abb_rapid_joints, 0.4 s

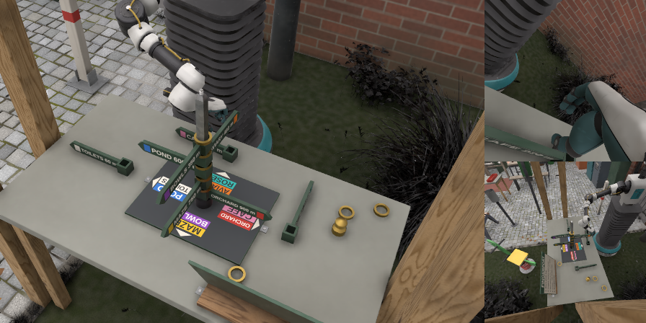R joints -10 70 87 117 -71 -107, 334 -459 84, 21 10 -97, 4 99 11, 42, tips 15 19 124, 23 75 125, 6 75 125, -10 40 66, -22 39 59. Torso joints 344. Base. Camera 1072 -1403 1187, -37 57 -73, 81 59 4
MoveAbsJ [-10.2,70.5,86.8,117.4,-71.5,-107.3], vmax, fine, tool0;
g_MoveTo 41.8;
Set_thumb [14.9,18.6,124.1];
Set_index [23.2,75.3,125.0];
Set_middle [6.3,75.5,125.3];
Set_ring [-9.8,40.1,65.6];
Set_little [-21.8,39.2,59.0];
Set_torso [343.6];
Set_base [0.0,0.0,0.0];

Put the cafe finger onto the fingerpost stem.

MoveAbsJ [-2.4,69.2,71.5,118.3,-89.2,-124.6], vmax, fine, tool0;
g_MoveTo 41.6;
Set_thumb [14.8,18.6,124.1];
Set_index [23.2,75.7,124.9];
Set_middle [6.0,75.8,125.5];
Set_ring [-9.8,40.2,65.5];
Set_little [-21.3,39.9,58.6];
Set_base [0.2,0.0,0.0];
